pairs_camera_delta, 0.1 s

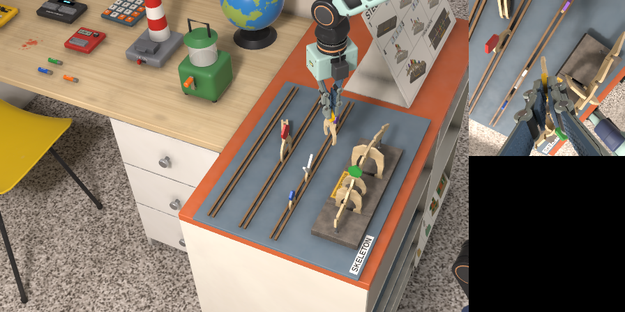R 221 -108 1547, 9 68 73, 93 -31 18, 5. Base. Camera 1277, -9 -68 -73

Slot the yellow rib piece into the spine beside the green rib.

position x=+10 y=+7 z=-25 rotation rx=-0.8 ry=-6.0 rz=-6.4 grip=-5 | base forward=+0 left=+0 turn_left=+0.0
